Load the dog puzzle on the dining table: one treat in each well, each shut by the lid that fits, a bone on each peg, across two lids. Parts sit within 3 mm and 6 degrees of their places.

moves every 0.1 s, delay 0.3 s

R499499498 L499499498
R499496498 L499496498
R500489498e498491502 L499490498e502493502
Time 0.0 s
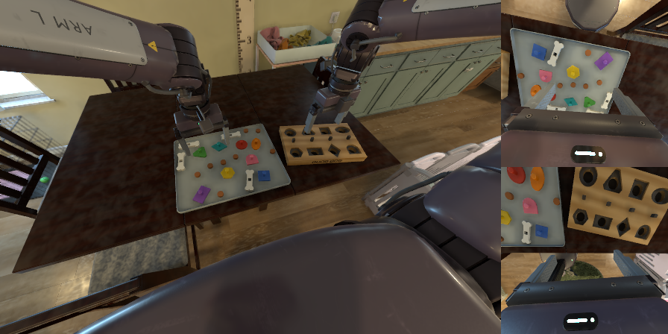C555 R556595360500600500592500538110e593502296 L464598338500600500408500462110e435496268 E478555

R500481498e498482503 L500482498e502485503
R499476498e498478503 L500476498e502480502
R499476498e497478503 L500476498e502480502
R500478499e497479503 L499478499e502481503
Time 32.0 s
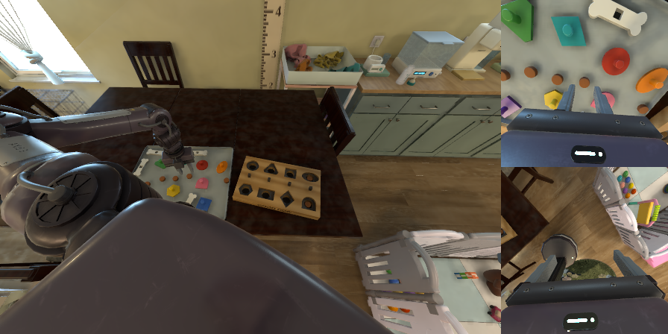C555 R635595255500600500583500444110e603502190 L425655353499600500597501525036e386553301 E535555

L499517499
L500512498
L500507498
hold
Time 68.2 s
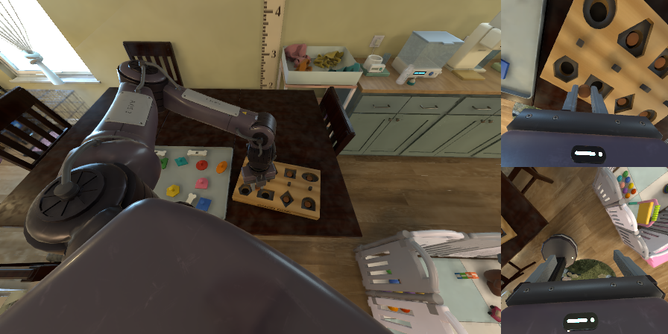C555 R635595255500600500583500444110e603503189 L508650330500600500597501524023e443553343 E535555

L499507500
hold
L498500500
hold
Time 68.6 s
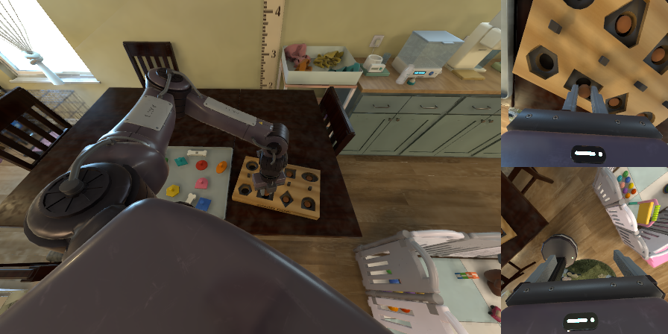C555 R635595255500600500583500444110e603503189 L513657329500600500597500524023e447557343 E535555

hold
hold
hold
L498499500
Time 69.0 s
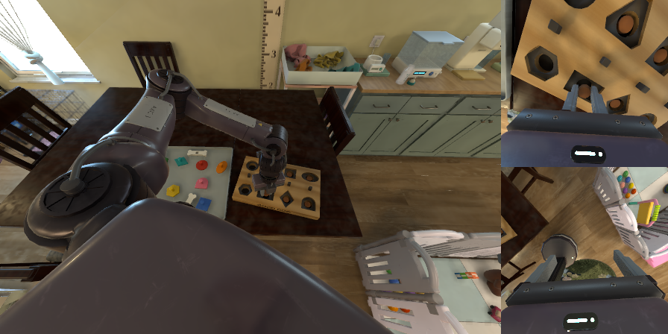C555 R635595255500600500583500444110e603503189 L512657329500600500597500524023e447557343 E535555

hold
L498500500
hold
hold
hold
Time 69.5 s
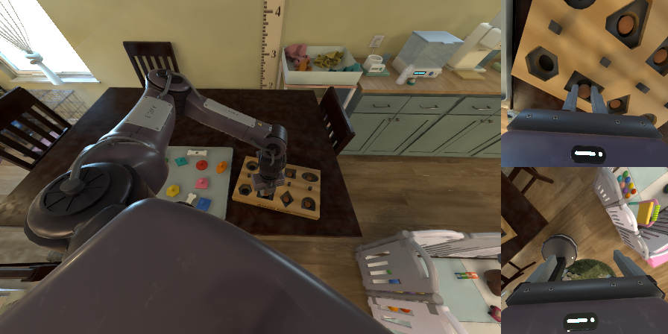C555 R635595255500600500583500444110e603503189 L512657329500600500597500524023e447557343 E535555

L498500500
L498502500
L498504500
L499504500
L499504499
L499504499
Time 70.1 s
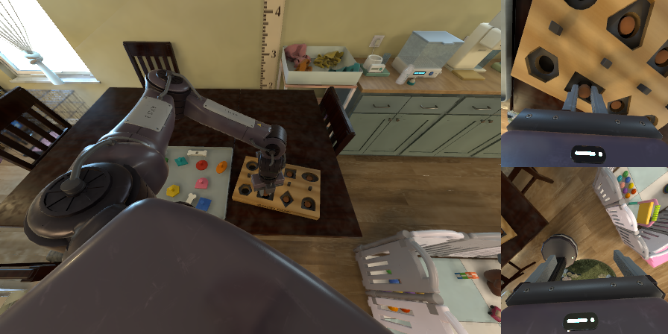C555 R635595255500600500583500444110e603503189 L512658329500600500597500524023e446557343 E535555

L499503499
hold
hold
hold
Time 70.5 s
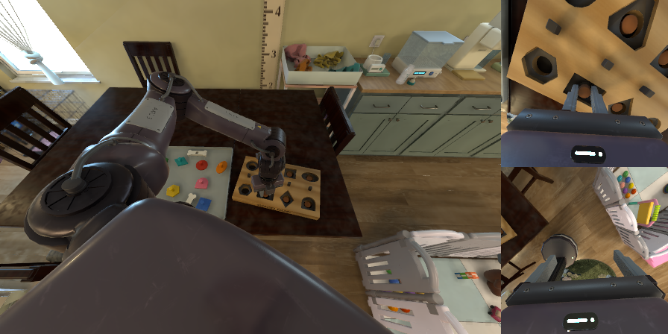C555 R635595255500600500583500444110e603503189 L512660329500600500597500524023e447558343 E535555

L499499500500500500503
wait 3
L498495499
L498488499
L499485499
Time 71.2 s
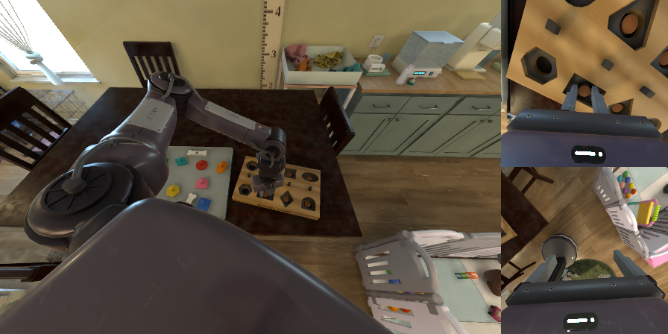C555 R635595255500600500583500444110e603503189 L512660329500600500597500524026e447558343 E535555

L499488500
L498493500
Le503497500
hold
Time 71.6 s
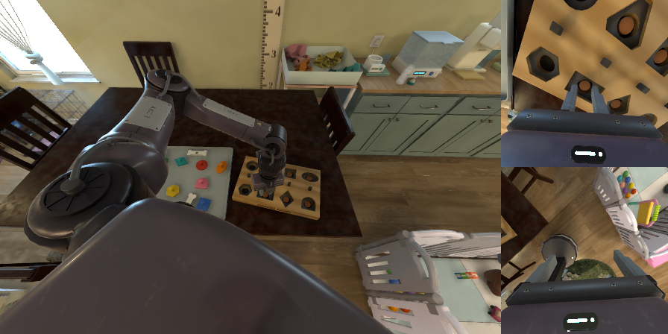C555 R635595255500600500583500444110e603503189 L512655329500600500597500524026e446556343 E535555

hold
hold
L499499499
L498497500500500500510
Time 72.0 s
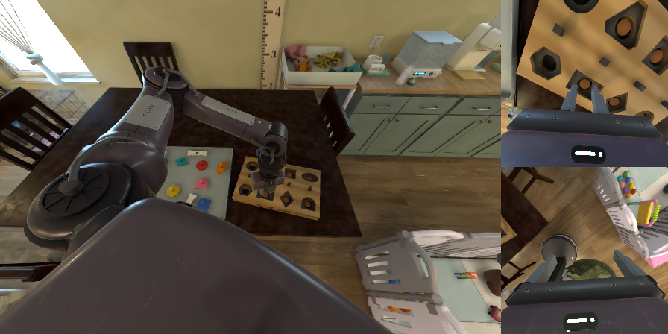C555 R635595255500600500583500444110e603503189 L512655329500600500597500524026e446556343 E535555

L491490501
L482483502
L468485503
L454491504
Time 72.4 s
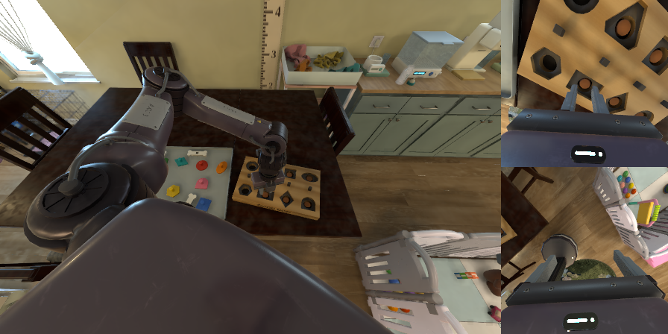C555 R635595255500600500583500444110e603503189 L510653330500600500597500524026e444555343 E535555

L447496504
L444499503
L443500501
L444500499
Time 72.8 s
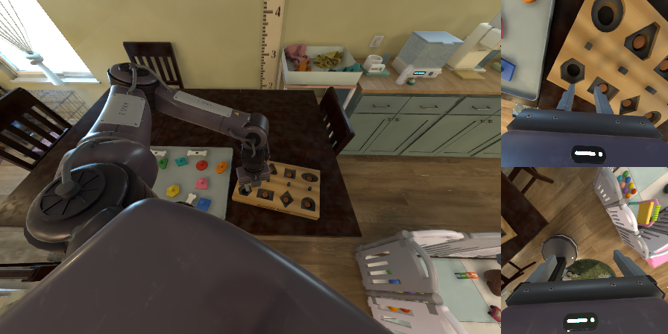C555 R635595255500600500583500444110e603503189 L493648331500600500597500524036e425552338 E535555

L444500497
L444500495
L444499494e456501446
L444499492e461502442
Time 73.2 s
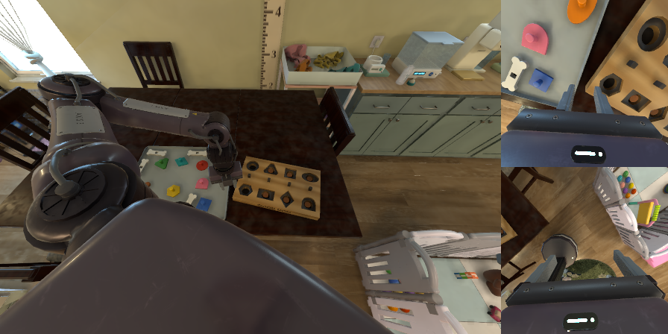C555 R635595255500600500583500444110e603503189 L469649331500600500597500524036e401552322 E535555

L445500490e468502439
L445500488e476499438
L446500487e482497438
L446500485e488494440
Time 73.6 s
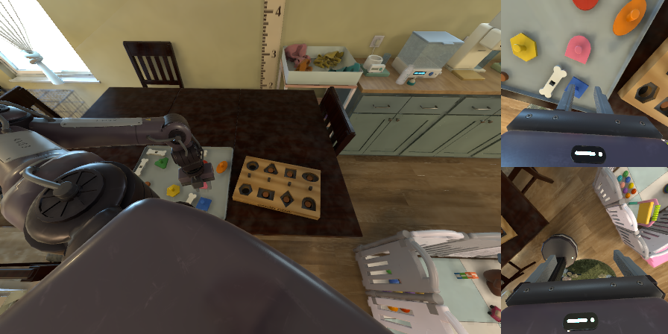C555 R635594255500600500583500444110e603503190 L445648328500600500597500524036e384552296 E535555

L447501484e494492445
L448502482e499491451
L451505481500500500500
L457508482e504479474
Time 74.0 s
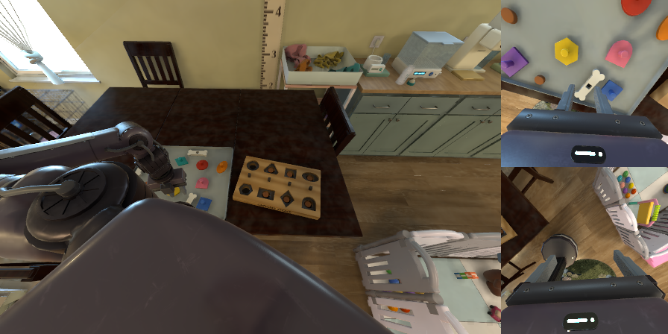C555 R635594255500600500583500444110e604503190 L421648321500600500597500524036e379549269 E535555

L467510486e503476491
L476512490e502481501
L486512494e501492505
L494509497
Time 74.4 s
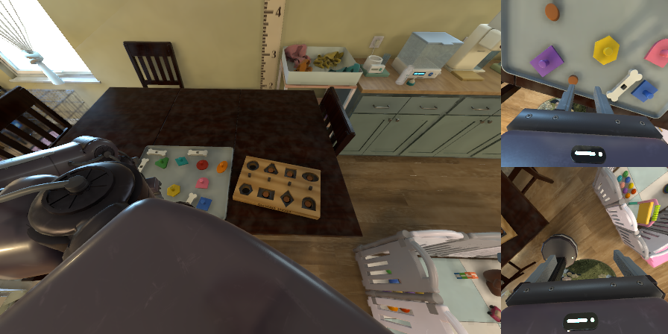C555 R635595256500600500583500444110e604503191 L403652314500600500597500524036e380541257 E535555

hold
L500500498
hold
hold
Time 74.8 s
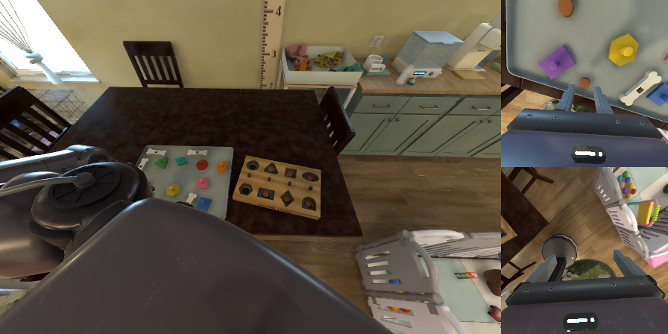C555 R635594255500600500583500444110e604502190 L399655312500600500597500524036e380539257 E535555

hold
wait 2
L501500499
hold
hold
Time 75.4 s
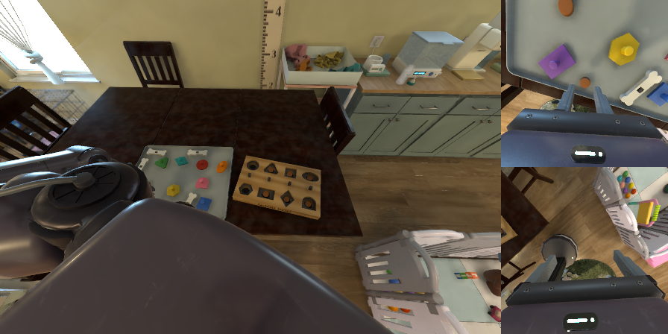C555 R635594255500600500583500444110e604502190 L399655312500600500597500524036e380539257 E535555

hold
L500509500
L500517500
L499519500
L499517499e498509508
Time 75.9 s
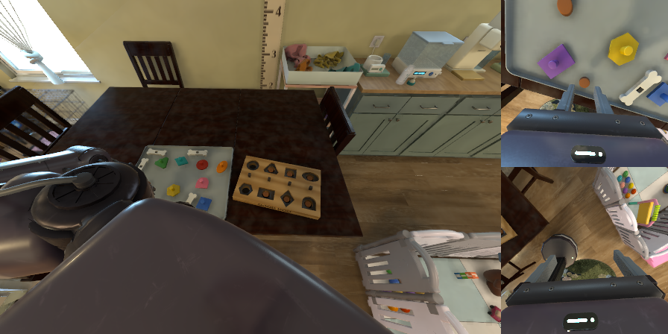C555 R635594255500600500583500444110e603502190 L399656313500600500597500524036e380539259 E535555

L499512499e499509506
L500507499
L500503498
hold
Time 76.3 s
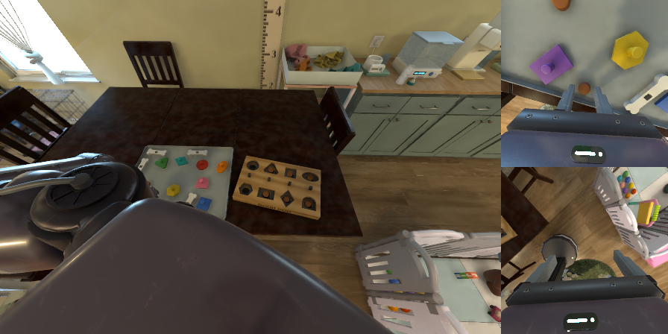C555 R635594255500600500583500444110e604503190 L399664313500600500597500524036e379543262 E535555

hold
hold
L500499499500500500485
hold
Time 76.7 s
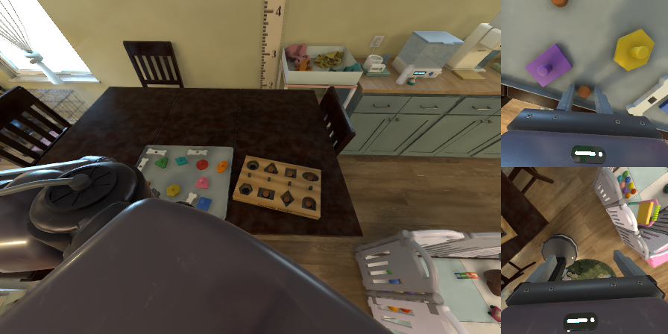C555 R635594255500600500583500444110e603502190 L400665313500600500597500524036e379543263 E535555

hold
L499500499
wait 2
L500493499
L500480499
L505469502e502489488
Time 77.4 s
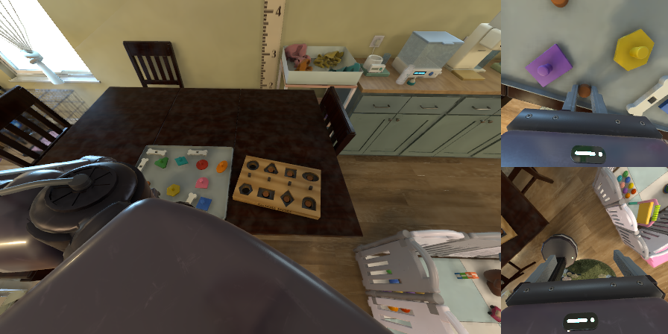C555 R635594255500600500583500444110e603502190 L399665313500600500597500524024e379543263 E535555

L515463506e502493493
L527467512
L538478518
L545489523
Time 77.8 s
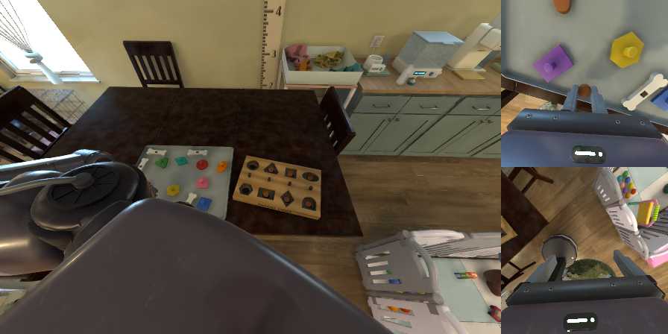C555 R635594255500600500583500444110e604503190 L401655314500600500597500524023e380539259 E535555

L547497525e499517549
L547500525
L546500524
L546499523
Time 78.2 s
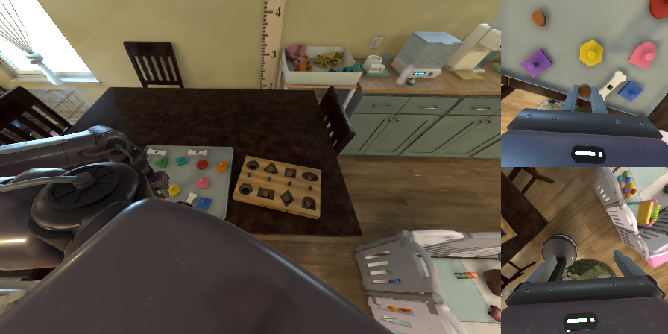C555 R635594256500600500583500444110e603502191 L418647323500600500597500524023e379543274 E535555

L547499522
L548499523
L547499523
L547499524
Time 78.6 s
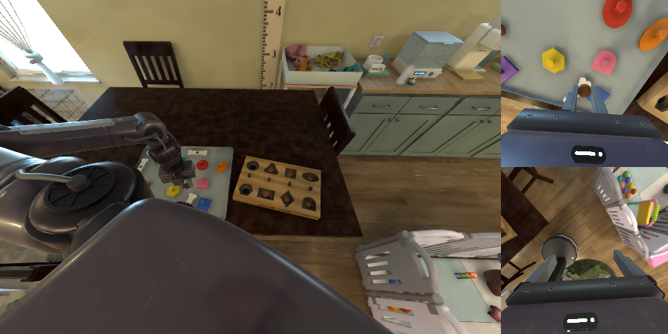C555 R635594255500600500583500444110e604503190 L439647334500600500597500524023e385548299 E535555

L547499523
L547499523e541505542
L547499523e544502538
L547499524e545502533
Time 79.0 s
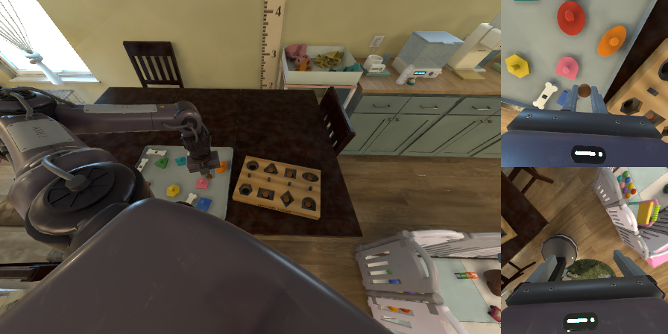C555 R635594255500600500583500444110e603503189 L459647345500600500597500524023e398552320 E535555

L547499523e545503528
L545502522e547505524
L542507521e545505519
L533513516
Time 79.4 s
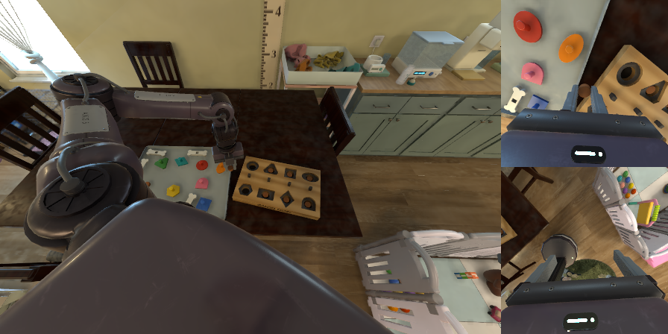C555 R635595255500600500583500444110e603503189 L480648356500600500597500524023e417554335 E535555

L520518511
L509518505
L502513501
L499507499
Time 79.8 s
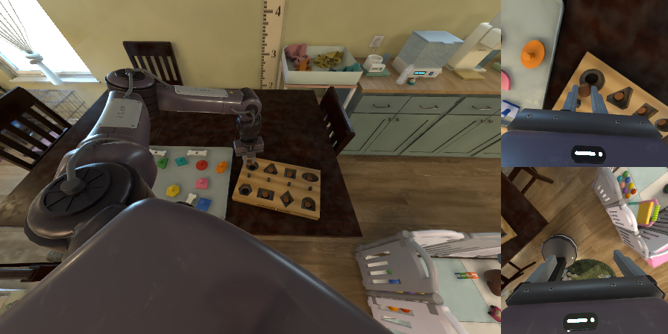C555 R635595255500600500583500444110e602503189 L497652364500600500597500524023e433556341 E535555

hold
hold
hold
hold
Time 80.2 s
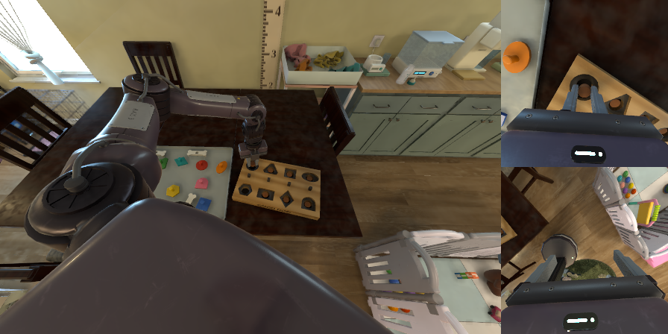C555 R635595255500600500583500444110e603503189 L498657365500600500597500524023e435558341 E535555

hold
L498499499
hold
hold
hold
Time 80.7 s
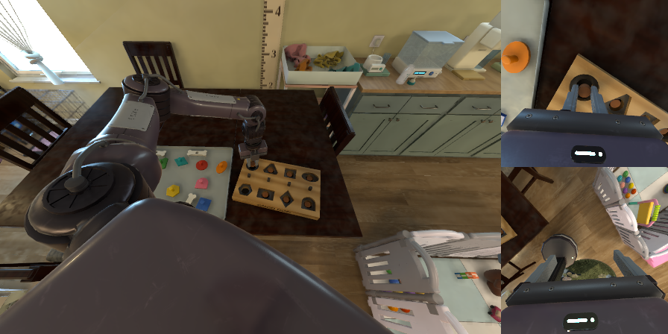C555 R635595255500600500583500444110e603503189 L498657365500600500597500524023e434558341 E535555

L499500499
L499501499
L499503499
L499504500
L499504500
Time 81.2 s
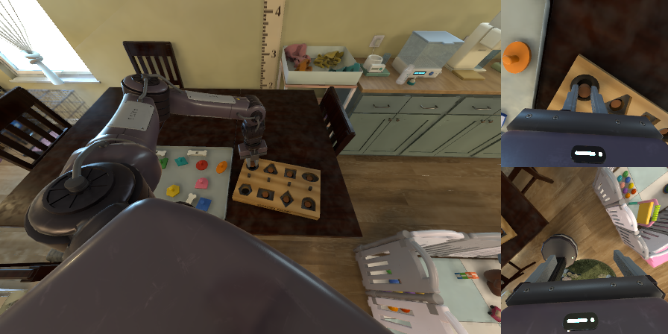C555 R635595255500600500583500444110e603503189 L498657365500600500597500524023e434558341 E535555

L499504499
L499503499
hold
hold
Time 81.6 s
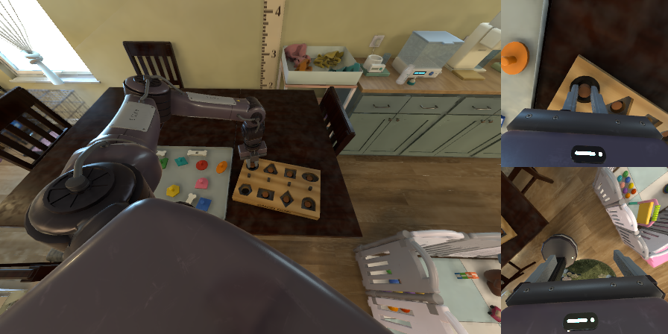C555 R635595255500600500583500444110e603503189 L498659365500600500597500524023e435559341 E535555

hold
L499500499500500500503
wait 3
L499495499
L499487499
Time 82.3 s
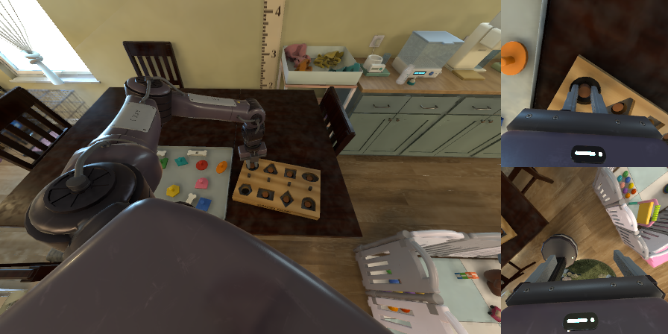C555 R635595255500600500583500444110e603503189 L498660365500600500597500524026e435559341 E535555

L499484499
L499487499
L499493499
hold
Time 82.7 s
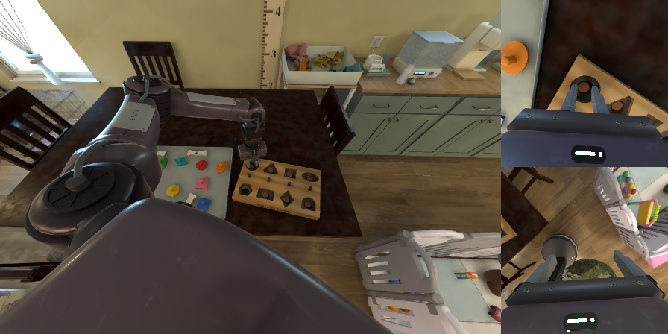C555 R635595255500600500583500444110e603503189 L498656365500600500597500524026e434558341 E535555

hold
L500499500500500500474
hold
hold
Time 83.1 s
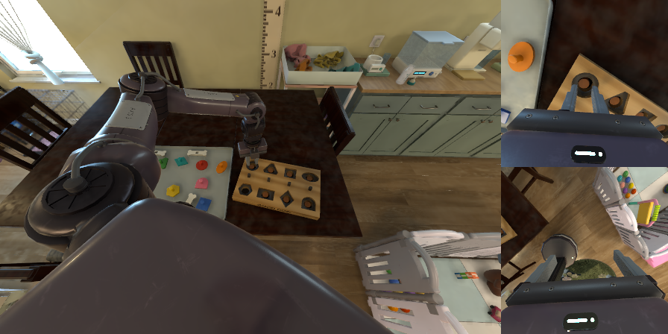C555 R635595255500600500583500444110e603503189 L498654365500600500597500524026e434557341 E535555

hold
hold
hold
hold
